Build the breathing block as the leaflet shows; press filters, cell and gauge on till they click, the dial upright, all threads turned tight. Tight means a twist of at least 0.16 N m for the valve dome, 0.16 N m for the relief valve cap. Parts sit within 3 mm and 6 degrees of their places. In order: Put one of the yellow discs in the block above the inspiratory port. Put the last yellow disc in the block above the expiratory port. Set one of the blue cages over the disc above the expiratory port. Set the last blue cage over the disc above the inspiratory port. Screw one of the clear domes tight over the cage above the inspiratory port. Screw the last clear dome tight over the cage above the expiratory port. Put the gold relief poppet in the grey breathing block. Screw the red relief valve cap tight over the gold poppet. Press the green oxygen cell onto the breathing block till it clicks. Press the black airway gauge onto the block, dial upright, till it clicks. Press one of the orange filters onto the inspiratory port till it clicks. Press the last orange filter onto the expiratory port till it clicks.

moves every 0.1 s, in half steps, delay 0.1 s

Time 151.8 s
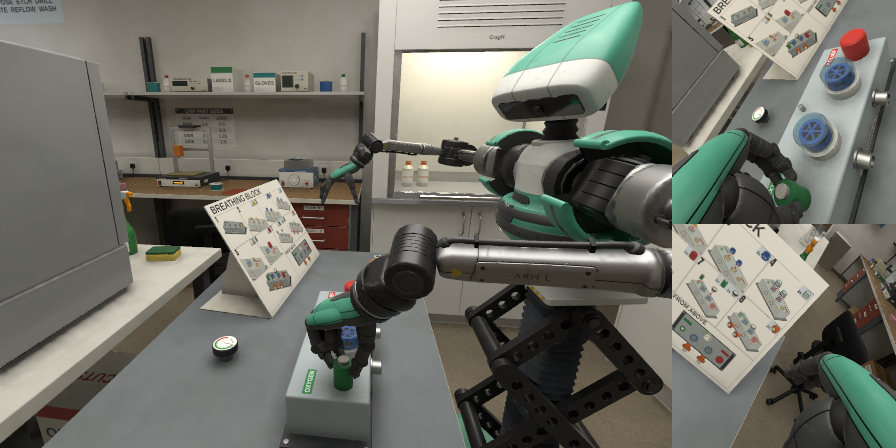C516 R502562536500600500401500512096t515488623i521606624m504606625r487607622l472604602e605523563 L501582352498600500572501430021t515473624i524438625m505435625r490457556l478458551e597526311

Lt500501500i500498500m501498500
L500492500i500497500m500497500
L502474500t500507500i500491500m500492500r500502503l500502502
L498452502500496500500t500502500i500495500m500497500r500503503l500502503
L479448514500480498500t500506500i500492500m500493500r500502506l501503504
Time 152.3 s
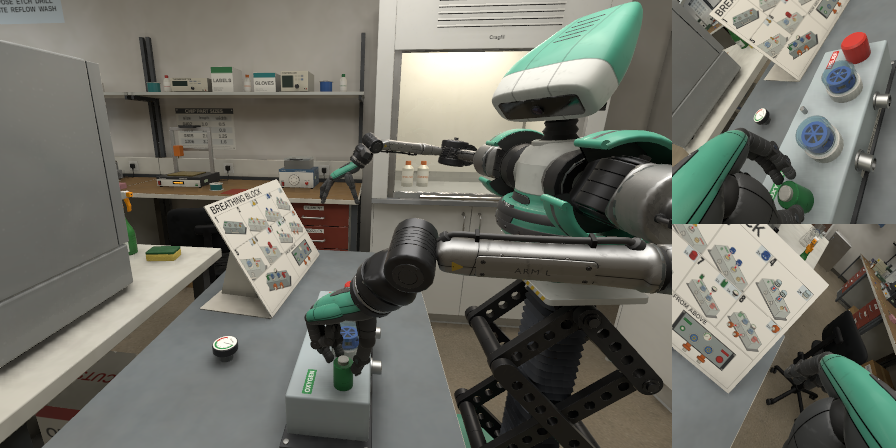C516 R502562537500600500401500512096t515488623i521606624m504606625r487607622l472604602e605523563 L501580352498600500572501430030t515476624i524433625m506430625r490458557l478459552e597526311

L455458530500462498500t500509500i500489500m500490500r500501505l501501505
L431478547498446498500t500512500i500487500m500488500r500500504
L416496554498438500500r500500502l500500503
L406508561500438500500m500497500r500500502e407462536
L406514561500438500500r500500502l500500502e398460553
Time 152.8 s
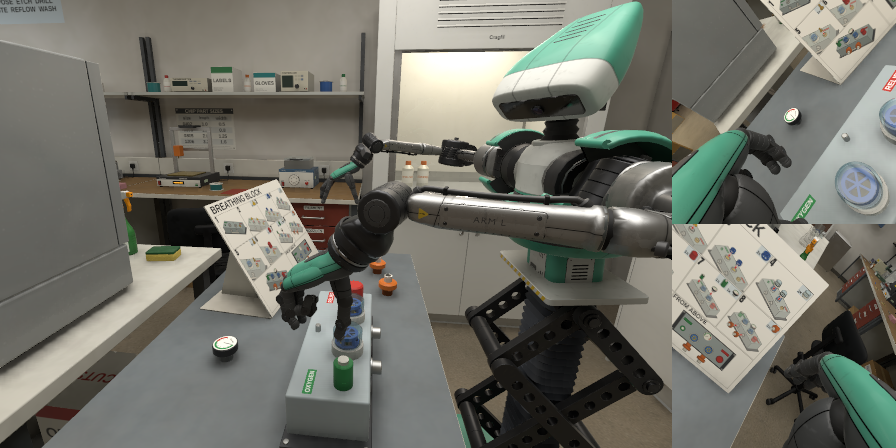C516 R502562537500600500401500512096t515488623i521606624m504606625r487607622l472604602e605523563 L489571360500600500591500458057t515489624i524417626m506416625r490460564l479461558e587521314

L406518561500440500500e393462566
L407524559500440500500e392472578
L407526559498440502500e394480593
L407528559498440502500e399492608
L411534557498442500500e407506618
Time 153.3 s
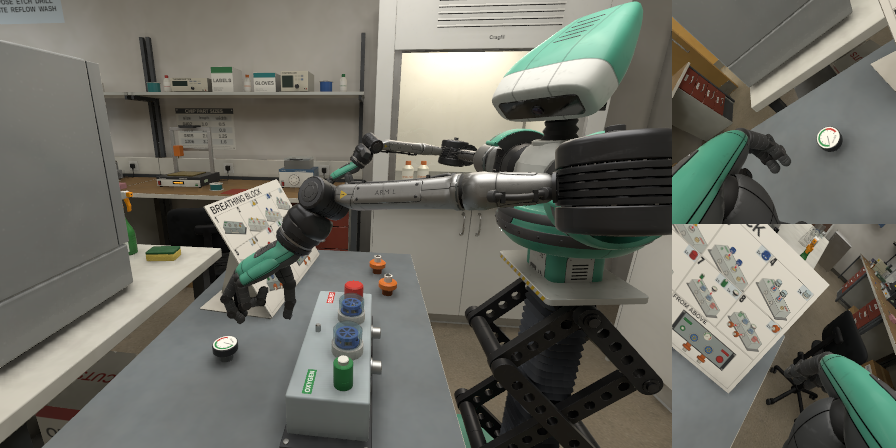C516 R502562537500600500401500512096t515488623i521606624m504606625r487607622l472604602e605523563 L466576375501600501600499508060t515491624i524416625m506416625r490460566l479461560e561513331

L416534554500444500500e417518626
L431538547498448502500e432528625
L445536538498454502500e450534614
L462534525498466502500
L476532516500478500500
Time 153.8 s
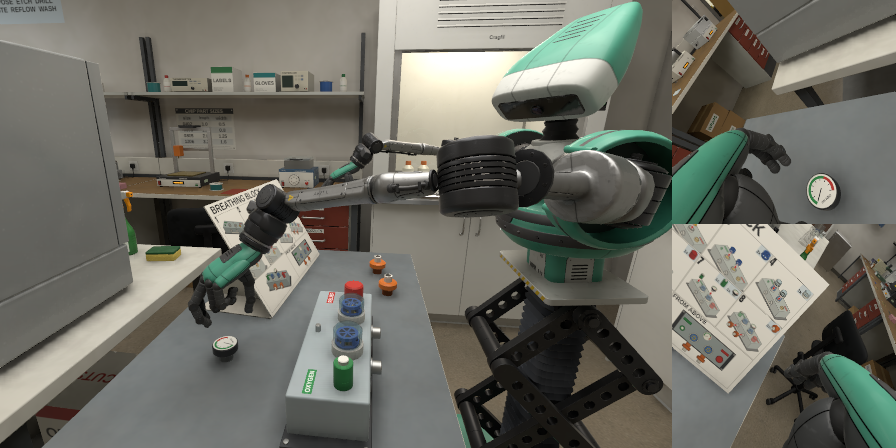C516 R502562537500600500401500512096t515488623i521606624m504606625r487607622l472604602e605523563 L447584388501600501586499551060t515491624i524416625m506416625r490460566l479461560e542518361

L489522506500488500500
hold
hold
hold
hold
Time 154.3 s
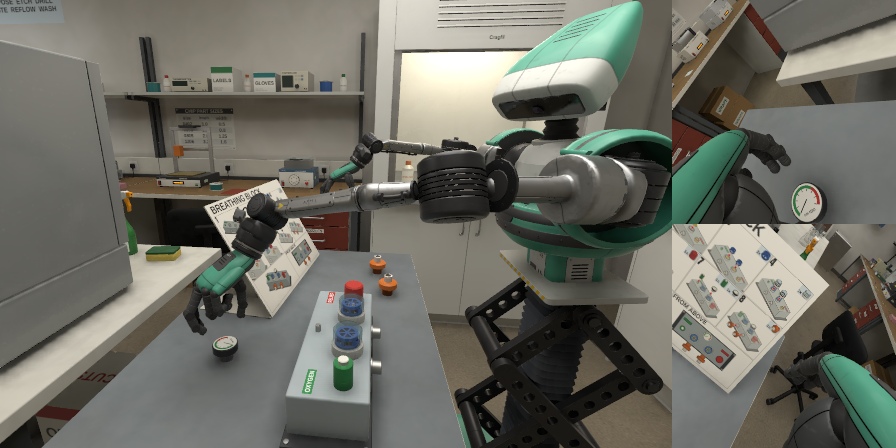C516 R502562537500600500401500512096t515488623i521606624m504606625r487607622l472604602e605523563 L444589390501600501580498560060t515491624i524416625m506416625r490460566l479461560e540522370

hold
L500498498
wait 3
L502514498
L504530499
L504544499
